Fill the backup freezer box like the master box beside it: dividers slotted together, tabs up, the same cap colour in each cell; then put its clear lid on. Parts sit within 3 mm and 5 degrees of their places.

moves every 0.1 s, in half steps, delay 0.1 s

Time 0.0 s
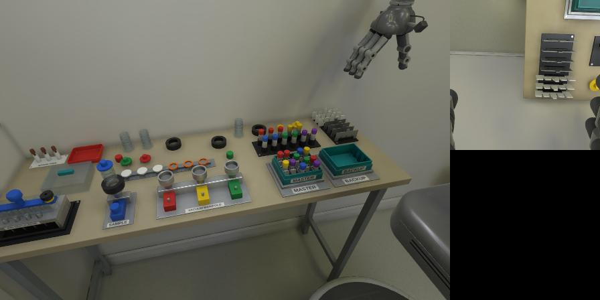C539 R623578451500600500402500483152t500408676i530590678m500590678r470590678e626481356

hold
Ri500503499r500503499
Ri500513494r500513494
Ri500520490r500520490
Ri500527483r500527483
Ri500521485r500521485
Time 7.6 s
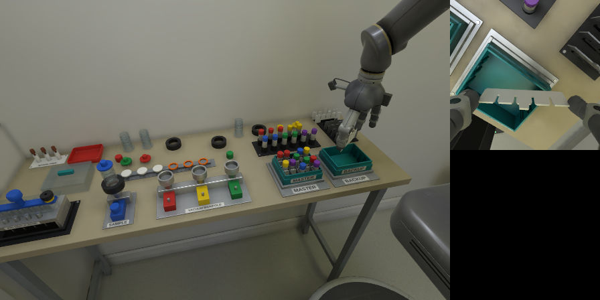C539 R592614406501600501575499566104t500434676i530601673m500561678r470601673e609475338

R493502453500568500500
R494508462500556500500
R498512474498540500500
R499508488498520500500
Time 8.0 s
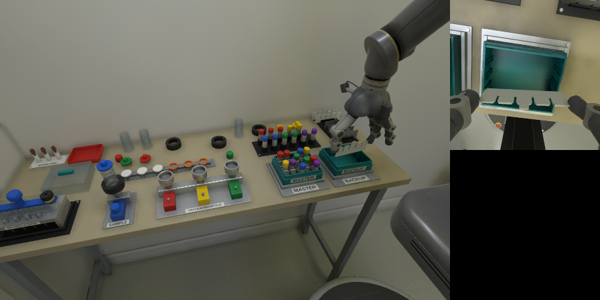C539 R591615396501600500597499525104t500434676i530601673m500561678r470601673e611474332

hold
hold
hold
R500502492
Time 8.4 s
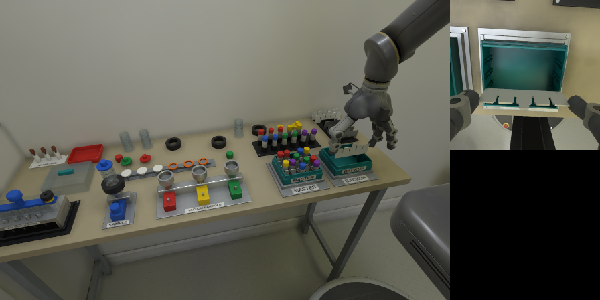C539 R591615395501600500598499520104t500434676i530601673m500561678r470601673e611474332

R499506484
R499514488502500502500
R500522498
R500528500500500500500
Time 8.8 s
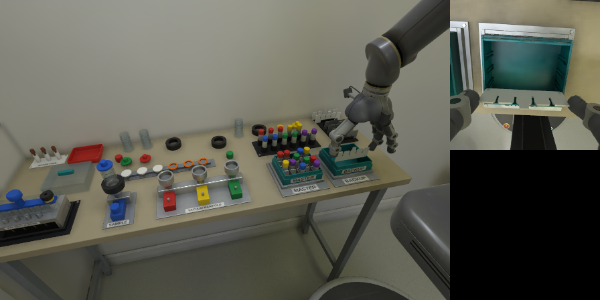C539 R590618393500600500598500520104t500434676i530601673m500561678r470601673e611474332

R500530500
R500518500
hold
hold
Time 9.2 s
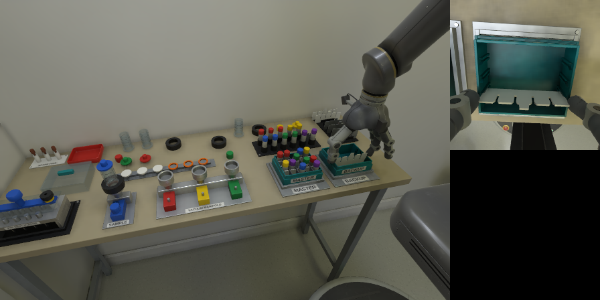C539 R590623393501600500598499520104t500434676i530601673m500561678r470601673e607475336

Rt500504500m500494500
Rt500501500m500498500
Rt500499500m500501500
Rt500497500m500502500
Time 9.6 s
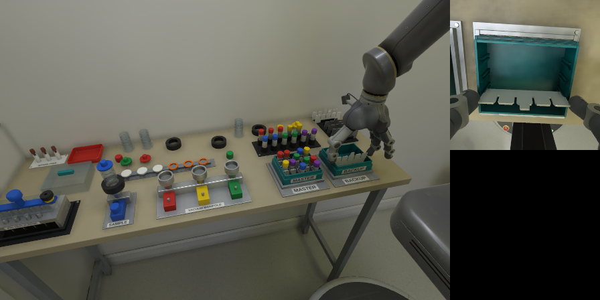C539 R590622393501600500598499520105t500434676i530601673m500563678r470601673e608475336

Rm500503500
R500498500t500497500m500504500
R500496502500498500500i500512493m500505500r500511493
R502488506500488500500i500516490m500503500r500515490
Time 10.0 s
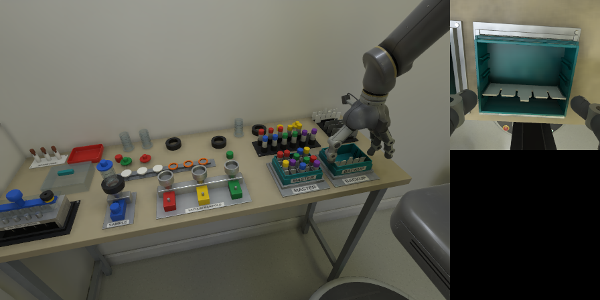C539 R590622393500600500598499520112t500431676i530601673m500566678r470601673e608475335

R501480514498474500500i500516489r500515490
R502482526498454498500i500512490r500510493
R504490534496438498500i500509493r500507495
R504496540496430498500r500506495e484510525
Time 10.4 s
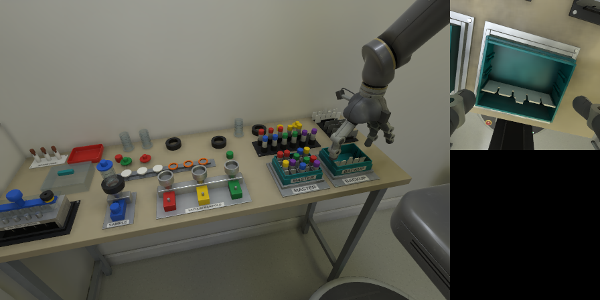C539 R591619398501600500589499546115t500429676i530620661m500568678r470618662e609475335

R504498540496428498500r500505496
R504498538498428496500t500499500
R504500538498428496500t500499500
R504500538498428496500i500500499
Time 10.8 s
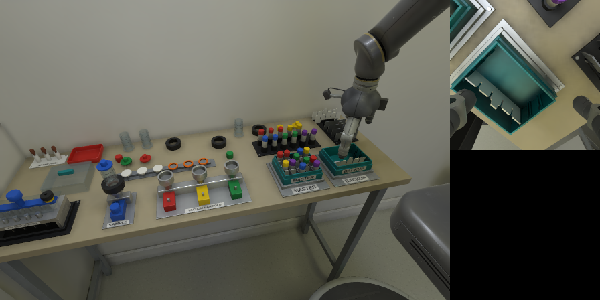C539 R592618406505600498551499586115t500430676i530624657m500568678r470624657e606477341

R506500538500428496500
R504498538500428496500i500502498
R504498540500430496500
R505500542500430496500
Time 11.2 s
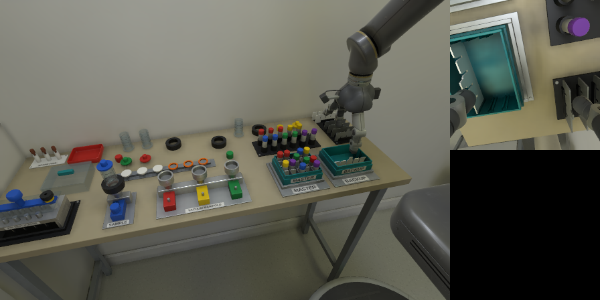C539 R593618415508600501497499600115t500429676i530621660m500568678r470624657e606479347

R505500544502428496500
R505500548502428496500
R507500555502430496500
R508500561504430498500
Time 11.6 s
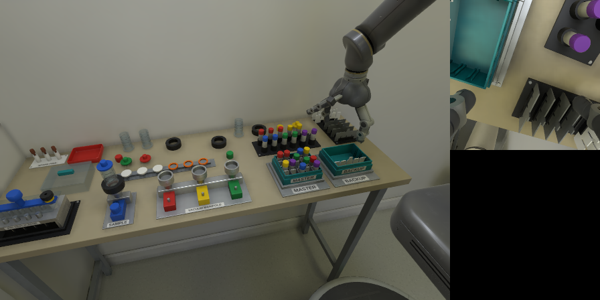C539 R594618426509599506445499583115t500429676i530623659m500568678r470624657e607481352

R508500567504428498500
R510500575504428498500
R511502583504428498500
R513504589504430500500
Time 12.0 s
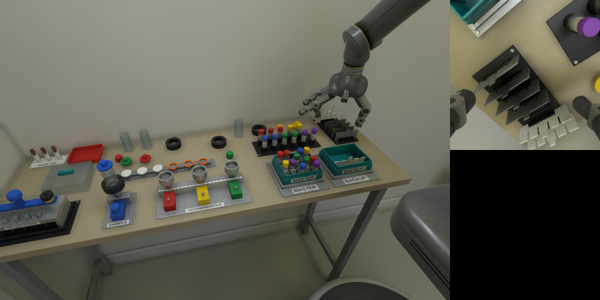C539 R595618442505599513409499541115t500429676i530623659m500568678r470624657e611484360

R511508587506430500500
R509520581506434500500
R508532569504444500500
R506540540504466502500
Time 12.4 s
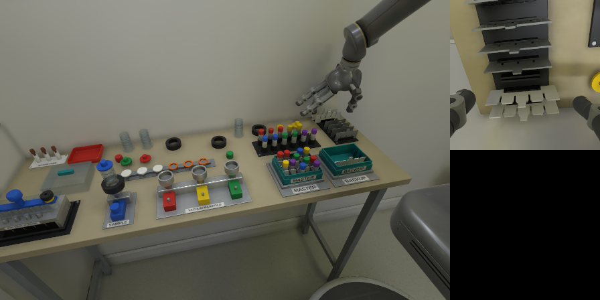C539 R598622460498599516400499491115t500429676i530623658m500568678r470624657e618491372

R503536514
R500520500502498500500
hold
hold
